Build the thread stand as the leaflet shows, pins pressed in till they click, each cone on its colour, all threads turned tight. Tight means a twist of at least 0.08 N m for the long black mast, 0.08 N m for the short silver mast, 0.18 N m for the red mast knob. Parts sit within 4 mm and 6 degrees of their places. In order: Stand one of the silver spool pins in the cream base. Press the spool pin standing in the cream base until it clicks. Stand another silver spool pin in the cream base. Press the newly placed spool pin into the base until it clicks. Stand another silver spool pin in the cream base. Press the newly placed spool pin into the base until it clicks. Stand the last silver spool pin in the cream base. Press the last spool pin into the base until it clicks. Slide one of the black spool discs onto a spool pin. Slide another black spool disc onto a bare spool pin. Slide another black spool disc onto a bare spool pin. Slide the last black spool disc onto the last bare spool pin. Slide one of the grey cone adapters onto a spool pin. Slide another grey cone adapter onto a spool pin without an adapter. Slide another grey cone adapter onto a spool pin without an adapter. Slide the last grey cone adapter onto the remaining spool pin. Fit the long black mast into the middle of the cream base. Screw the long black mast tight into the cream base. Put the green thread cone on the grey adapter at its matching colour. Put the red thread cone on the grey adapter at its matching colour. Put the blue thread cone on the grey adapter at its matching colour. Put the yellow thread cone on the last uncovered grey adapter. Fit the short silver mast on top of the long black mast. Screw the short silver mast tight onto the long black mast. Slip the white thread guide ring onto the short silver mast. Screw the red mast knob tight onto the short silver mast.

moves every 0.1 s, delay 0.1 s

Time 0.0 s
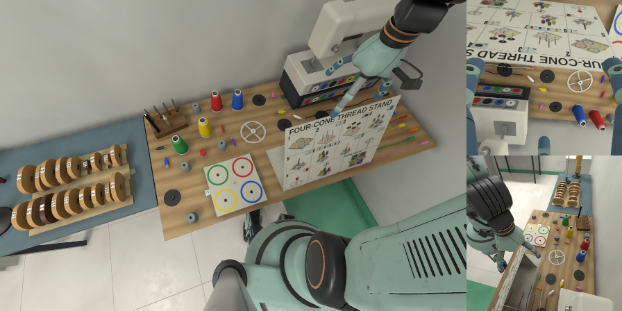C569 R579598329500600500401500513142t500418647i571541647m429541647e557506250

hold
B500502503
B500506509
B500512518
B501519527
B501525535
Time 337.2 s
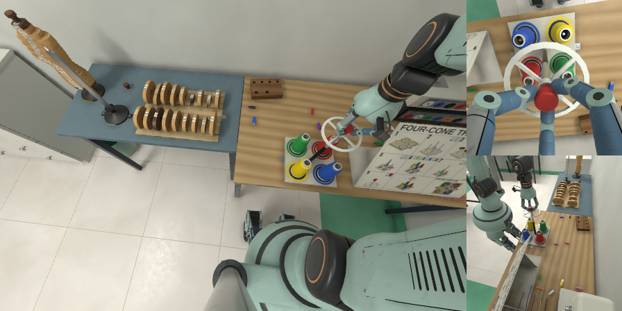C569 R585614311500600500434500575021t500483646i521505646m489511645e555504243

R499497499500514500500
R499497500500509500500t501520489i467494481
R499497500500507501500t501520489m516479485
R500500499500499500500
Rt501520490i467495482m515478486
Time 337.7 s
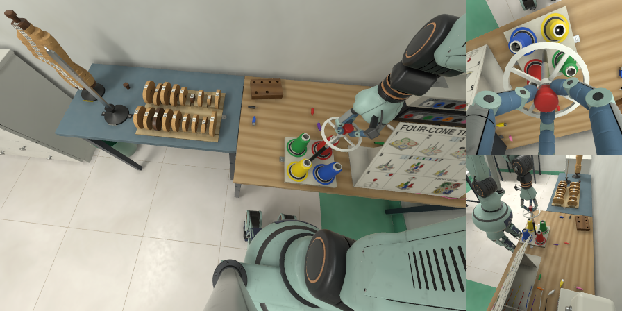C569 R585614311500600500447500584019t500483645i520505646m489511645e555504244

R499497500t501517491i471494483m516481486
Rt501516491i473492484m518486486
hold
R500500500500500500500
hold
Rt501515491i476492485m519489487
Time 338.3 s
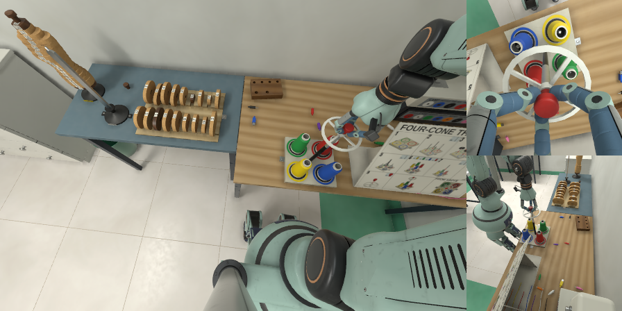C569 R585615310500600500443500582012t500487644i513508644m487503644e556504244

Rt501515492i477491486m519490487
R500500500500500500500
hold
Rt501515492i477490486m520491488
hold
Rt501513493i479491488m518492489
Rt500506497i490496495m509496495
Rt500499500i500501500m499500500
Rt500497500i502501500m498501500
Rt500496500i503502500m496502500
Rt500491501i506504501m492506501
Rt500490501i508506501m492508501
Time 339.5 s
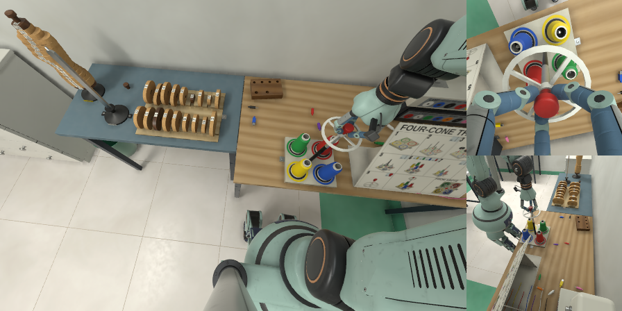C569 R585615310500600500443500582018t500484644i516509645m485505645e556504244

Rt500493502i505503502m494506502
Rt500496501i503502501m496504501
R500489500t500487501i510506501m489507501
R500475501501501500500m490507500
R500463501
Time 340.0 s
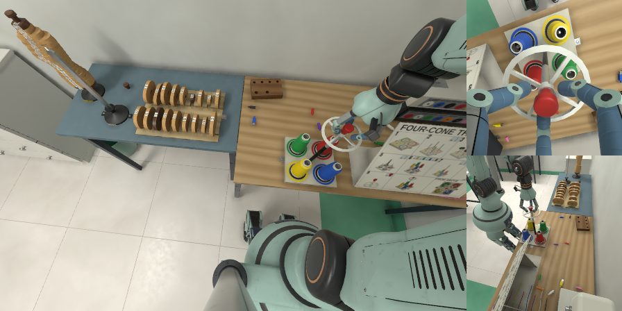C569 R585614310500600500443501582041t500472646i525514646m475513646e555504243

R500459501i504502500
R501463501
R501472500
R500485500
R500494500
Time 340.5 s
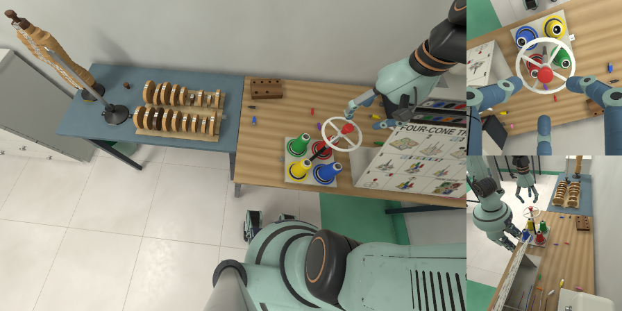C569 R585595310500600501444500583060t500462647i533519647m467519646e552503235

hold
hold
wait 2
R500501500
R500502500
hold
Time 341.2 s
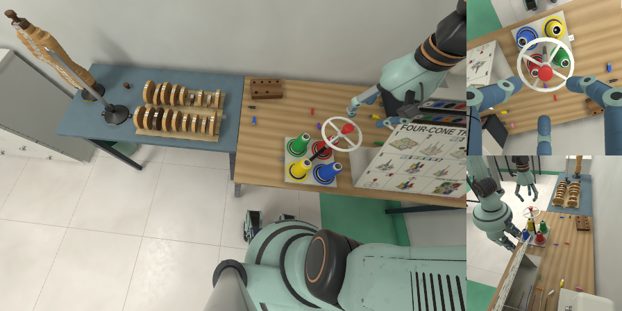C569 R585594310500600501444500583060t500462647i533519647m467519646e552503235

hold
hold
hold
hold
hold
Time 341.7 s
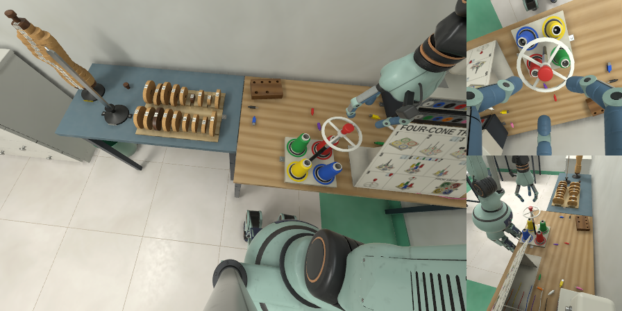C569 R585594310500600501444500583060t500462647i533519647m467519646e552503235

hold
hold
hold
hold
hold
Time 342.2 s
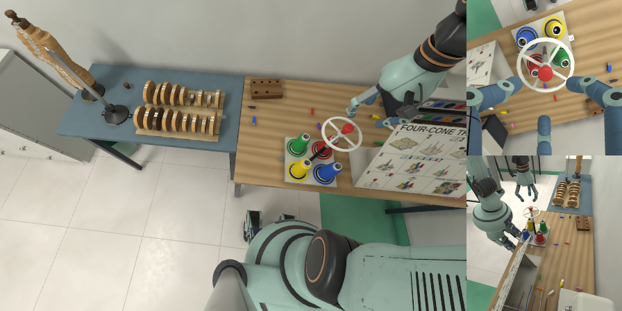C569 R585594310500600501444500583060t500462647i533519647m467519646e552503235

done
